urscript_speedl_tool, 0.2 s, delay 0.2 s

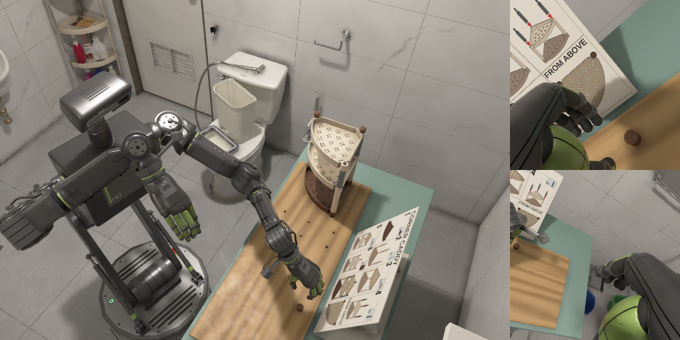R -184 886 623, 0 100 0, 72 0 -70, 96, tips 15 -12 123, 21 106 124, 4 106 125, -13 107 122, -28 104 102. L 153 1247 601, -1 100 1, -85 -1 52, 40, tips 15 -20 124, 21 -74 125, 4 -74 126, -13 -75 122, -28 -77 109. Base. Camera 1338, 0 75 66, 100 0 0

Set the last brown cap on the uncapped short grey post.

speedl(in_tool([0.000, 0.000, 0.000, 0.00, 0.00, 0.00]), a=5) # right
rq_move(0) # right
set_thumb([0.000, 0.000, 0.000]) # right
set_index([0.000, 0.000, 0.000]) # right
set_middle([0.000, 0.000, 0.000]) # right
set_ring([0.000, 0.000, 0.000]) # right
set_little([0.000, 0.000, 0.000]) # right
speedl(in_tool([0.017, -0.009, 0.014, -0.02, -0.01, 0.00]), a=5) # left
rq_move(150) # left
set_thumb([0.000, 0.000, 0.000]) # left
set_index([0.000, 0.000, 0.000]) # left
set_middle([0.000, 0.000, 0.000]) # left
set_ring([0.000, 0.000, 0.000]) # left
set_little([0.000, 0.000, 0.000]) # left
set_base([0.000, 0.000, 0.00])
